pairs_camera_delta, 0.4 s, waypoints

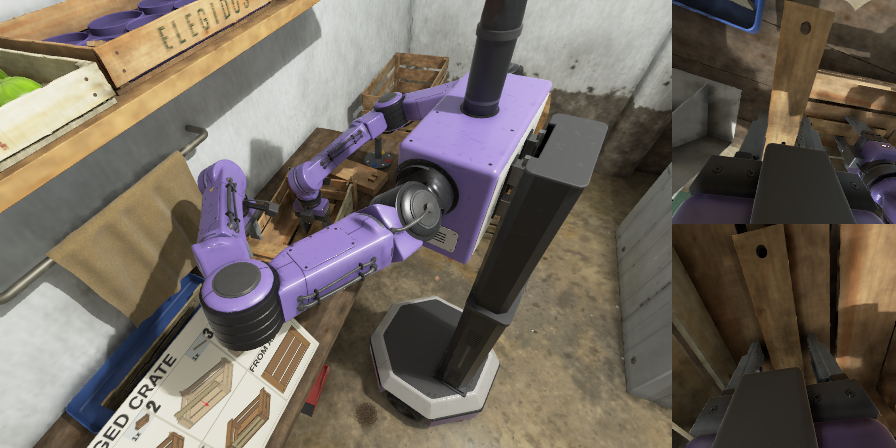R -61 17 1029, 10 66 74, -94 -18 28, 64. L -213 52 824, 9 66 74, 31 -73 61, 43. Base. Camera 1628, -10 -67 -74

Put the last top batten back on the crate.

R: position x=+0 y=+0 z=+1 rotation rx=+0.0 ry=+0.0 rz=+0.1 grip=-31 | L: position x=+0 y=+0 z=+0 grip=-10 | base forward=+0 left=+0 turn_left=+0.0
